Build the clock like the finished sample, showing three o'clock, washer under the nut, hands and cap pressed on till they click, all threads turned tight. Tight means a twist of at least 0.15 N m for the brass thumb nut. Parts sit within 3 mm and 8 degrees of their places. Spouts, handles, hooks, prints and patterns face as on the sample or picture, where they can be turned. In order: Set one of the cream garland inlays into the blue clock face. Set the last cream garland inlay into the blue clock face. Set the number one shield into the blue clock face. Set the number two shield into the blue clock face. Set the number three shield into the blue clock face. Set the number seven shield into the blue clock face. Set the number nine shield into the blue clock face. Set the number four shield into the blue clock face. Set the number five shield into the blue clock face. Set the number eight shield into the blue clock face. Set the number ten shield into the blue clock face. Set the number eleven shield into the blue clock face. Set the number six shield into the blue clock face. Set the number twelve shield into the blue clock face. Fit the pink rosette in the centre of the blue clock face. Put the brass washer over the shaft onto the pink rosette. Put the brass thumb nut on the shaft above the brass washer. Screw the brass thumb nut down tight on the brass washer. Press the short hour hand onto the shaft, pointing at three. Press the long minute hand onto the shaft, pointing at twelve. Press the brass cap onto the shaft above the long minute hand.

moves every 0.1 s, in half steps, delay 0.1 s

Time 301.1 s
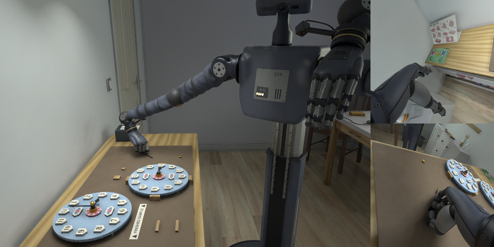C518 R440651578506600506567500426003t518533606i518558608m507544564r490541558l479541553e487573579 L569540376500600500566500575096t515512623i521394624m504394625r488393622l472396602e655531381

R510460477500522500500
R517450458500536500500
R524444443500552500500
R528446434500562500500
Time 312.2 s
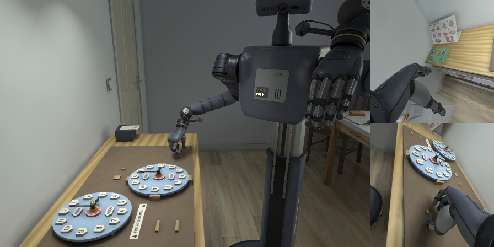C518 R489645564506600495441500419011t517528606i518565608m506543574r490541566l478539559e572573599 L568540376500600500566500575096t515512623i521394624m504394625r488393622l472396602e655531381

R500516500
R500520500
R502522500
R502520500t500504500i500496500
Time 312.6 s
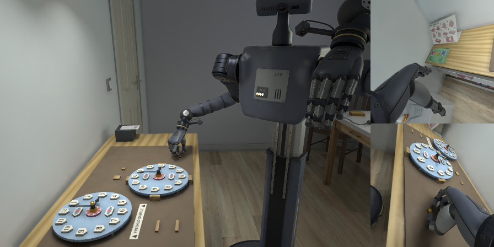C518 R490649564506600495441500419011t517528606i518565608m506543574r490541566l478539559e572574598 L568540376500600500566500575096t515512623i521394624m504394625r488393622l472396602e655531381

R500516500t500505500i500495500
R498508500i500495500
Ri501495500
R500502502i501495500
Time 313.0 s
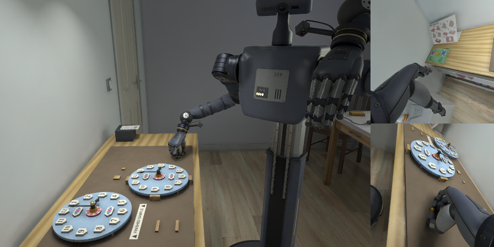C518 R490651564506600495441500419005t517532606i518561608m506543574r490541566l478539559e571576597 L569540376500600500566500575096t515512623i521394624m504394625r488393622l472396602e655531381

Rt500502500i501495500
R500500500t500499499i500499499
Rt500502498i500498498m500500498r500500498l501500498
Rt501502498m500500497r500500497
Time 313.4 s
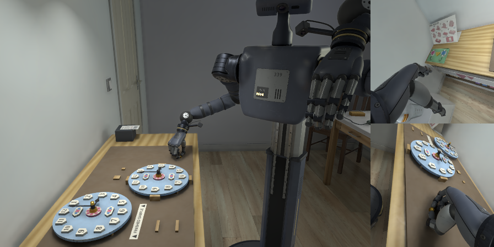C518 R490651564506600495441500419003t517532606i519558608m506543574r490541566l478539559e571576597 L569540376500600500566500575096t515512623i521394624m504394625r488393622l472396602e655531381

Rt501504499i501497499m500500497l501500497
Rm500500497r500500497
Ri501496499m500500497r500500497l500500498
Rm500500497l500500498
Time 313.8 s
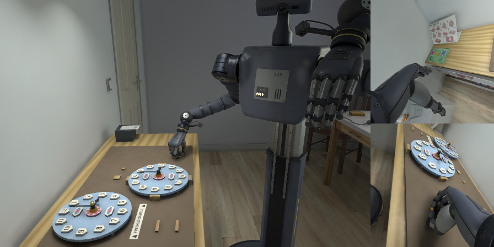C518 R490651564506600495441500419001t518534606i519558608m507543570r490541562l479539556e571576597 L568540376500600500566500575096t515512623i521394624m504394625r488393622l472396602e655531381

Rt500503499m500500497r500500497l500500498
hold
Ri500496498m500500497r500501498l500501498
hold
hold
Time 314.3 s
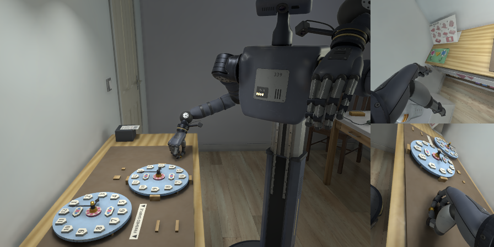C518 R490651564506600495441500419001t518534606i519557608m507543566r490541559l479540554e571576597 L568540376500600500566500575096t515512623i521394624m504394625r487393622l472396602e655531381

R500494500m500501499r500501499l500501499
R500486498
R498472489
R492458478
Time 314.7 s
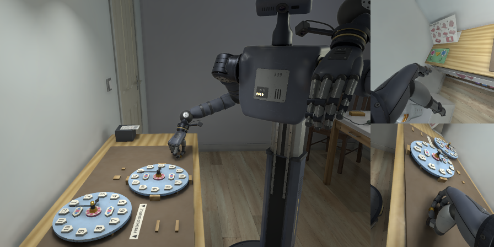C518 R490650564506600495441500419002t518534606i518557608m507544564r490542558l478541552e571575598 L568540376500600500566500575096t515512623i521394624m504394625r488393622l472396602e655531381

R485444459e497512493
R481438442e492528485
R476442429e482546475
R471452420e465548478
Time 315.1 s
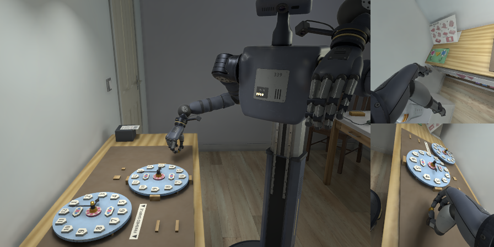C518 R487639556506600495441500419002t518534606i518557608m507544564r490542558l478541552e571577597 L569540376500600500566500575096t515512623i521394624m504394625r488393622l472396602e655531381

R467470409e448546481
R466484403
R466494401498502500500
R466498401
